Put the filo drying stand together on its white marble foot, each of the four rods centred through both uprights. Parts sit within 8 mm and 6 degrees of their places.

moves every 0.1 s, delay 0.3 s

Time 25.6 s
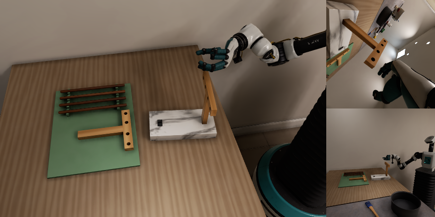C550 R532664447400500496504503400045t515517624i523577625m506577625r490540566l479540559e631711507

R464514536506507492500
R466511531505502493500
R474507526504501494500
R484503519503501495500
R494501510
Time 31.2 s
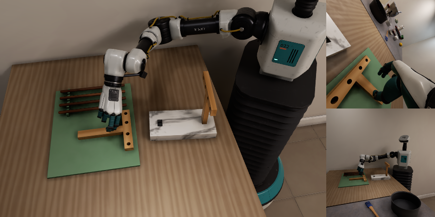C550 R454708409469595493518499402045t515517624i523577625m506577625r490540566l479540559e500676504

R501498500500500500500
hold
hold
hold
hold
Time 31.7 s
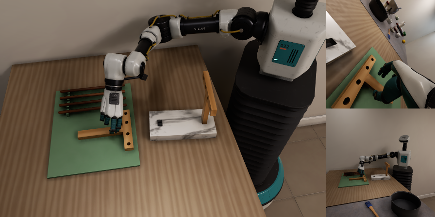C550 R455713410474597496515500401045t515517624i523577625m506577625r490540566l479540559e500676505

R502505500
R502512500
R502514501
R502512501
R502510500
R501508500
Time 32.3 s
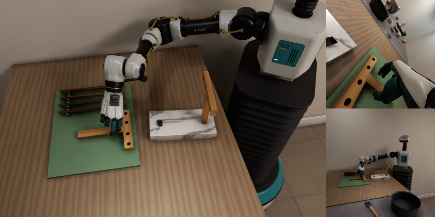C550 R455716410474597496515500401045t515517624i523577625m506577625r490540566l479540559e501678505

R501504500
hold
hold
hold
Rt502514500i498494501m498493501
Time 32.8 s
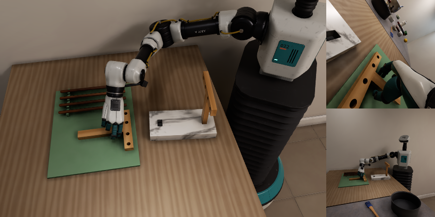C550 R455721410474597496515500401045t515517624i523577625m506577625r490540566l479540559e502682505

Rt501516500i499494501m497493501
Rt501516500i500494501m498493501
Rt502516499i500493500m500491500
Rt502518497i500492500m500491499
Rt502523494m500490498
Rt501526492i499491499m500490497
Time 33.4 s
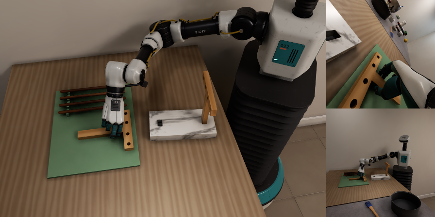C550 R455722410474597496515500401027t516529625i522572627m503571626r490540566l479540559e502682505

Ri499490498
R501499500501500500500t500526492
Rt499526492
R501499499500500500500
R501499500
hold
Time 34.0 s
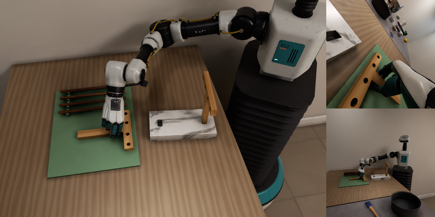C550 R455721411474597496515500401025t516532626i522571628m503571628r490540566l479540559e502682504

hold
R502489499500501499500
R505477498499502496500
R513469496496505489500
R521465495493509480500
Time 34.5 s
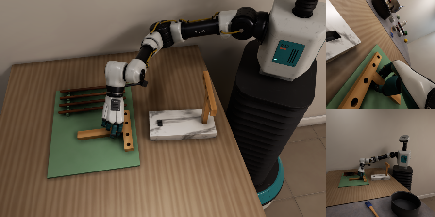C550 R455721410474597496515500401024t515533626i522572628m503572628r490540566l479540559e502682504

R525462498495511474500
R527457501497509471500
R528456506500506468500
R528459511502502468500
R528463513502499468500
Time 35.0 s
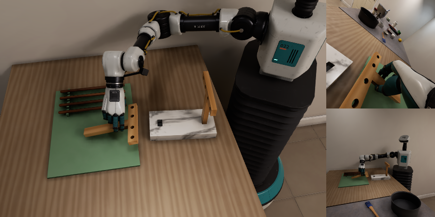C550 R463707408500600491502491400025t514533626i522572628m503573628r490540566l479540559e499670507

R527467513501497467500
R526472511501496467500
R525477510502495467500
R523484508502494468500
R521490506502494469500
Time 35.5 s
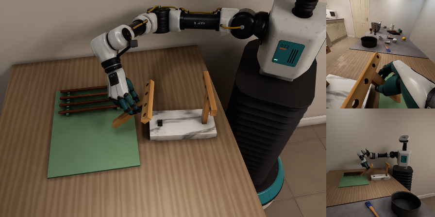C550 R480686413555583492494494400025t514533626i522572628m503573628r490540566l479540559e498665505

R519497505502494471500
R515505504502494476500
R510512503502496485500
R506515502501498493500
R503510501
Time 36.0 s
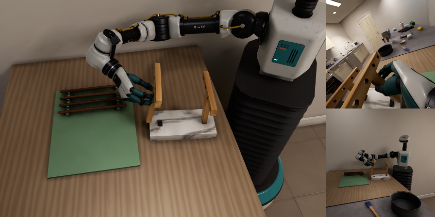C550 R492677417592540501502499400025t514533626i522572628m503573628r490540566l479540559e499673501

hold
hold
R502498501
hold
R503500501502501501500
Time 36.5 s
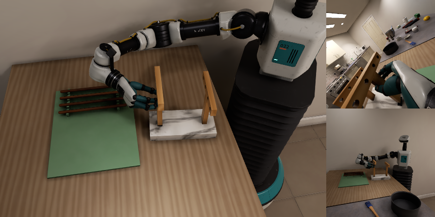C550 R495683418597525505506500400025t513533626i522572628m503573628r490540566l479540559e500678499

R504502501504502501500
R503503501503502501500
R502503501
R502503501
R502503501
R501504501
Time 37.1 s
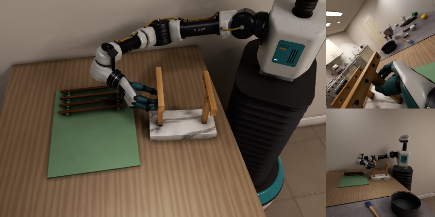C550 R495684418596526504504504400025t513533626i522572628m503573628r490540566l479540559e499677501

R501504500
R502504500
R502504501
R502504501
R502504501
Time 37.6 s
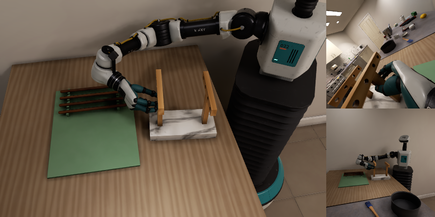C550 R495687418596526504503504400025t513533626i522572628m503573628r490540566l479540559e500678501

R502504501
R502503500
R501503500
R501502501
hold
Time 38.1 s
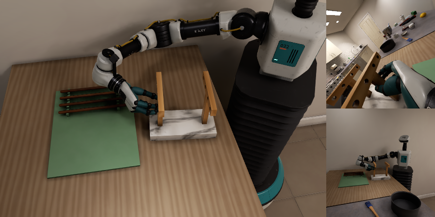C550 R496690418596526504503504400025t513533626i522572628m503573628r490540566l479540559e500679501

hold
R501498500
hold
hold
R502499501
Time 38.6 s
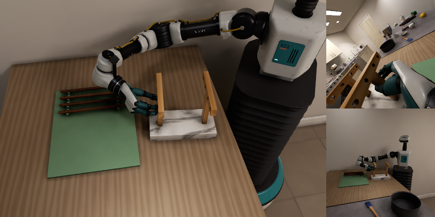C550 R495691418596526504503503400025t514533626i523572628m503573628r490540566l479540559e500680500

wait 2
Rt499506498i500494499m500493498
Rt500501500i500499500m500499500
R502499498t500498500i500502500m500502500
R500498496t500498500i499505500m500505500
R491496496t500489499i499507499m500508499
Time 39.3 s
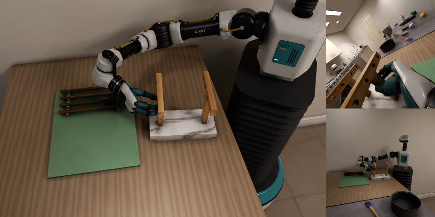C550 R495691418596526504503504400026t514532626i523572628m503573628r490540566l479540559e500680500

R480492497500501501500t501481497i500510498m502512498
R471489495497506506500t501487498i501502498m503505498
R465487492494512511500t500494499i501498499m503497499
R461487489491518516500t500501500m502493499
R461487487488522520500i501497500m501494499
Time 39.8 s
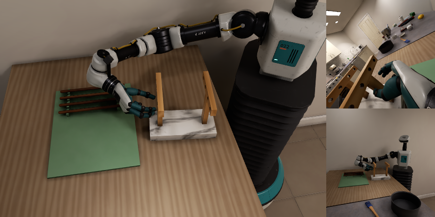C550 R489690416596528502502503400049t515518625i522581626m504583627r490540566l479540559e500683494

R460486486487524522500
R458487485487524522500t500501500
R456488486486522522500
R456490486485521523500
R459492488485519522500
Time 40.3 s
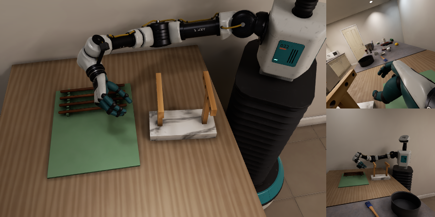C550 R466685408576554463469479407045t515517625i524577626m507577625r490540566l479540559e499676496

R465494490486517520500
R473495492489514516500
R481496495493511512500
R491497497496506507500
hold
